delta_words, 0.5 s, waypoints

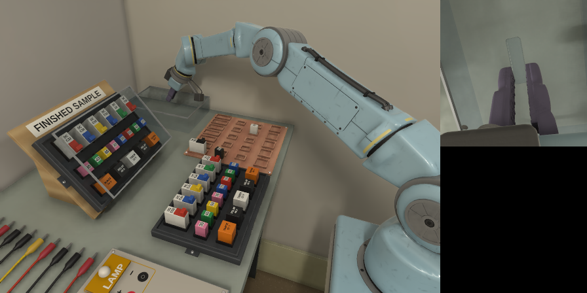R -164 427 907, -46 87 18, 37 0 93, 11. Base. Camera 1351, 1 57 82, 100 -1 0

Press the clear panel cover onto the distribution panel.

R right 10 up 37 near 44 cw 12 close 5 B500500500
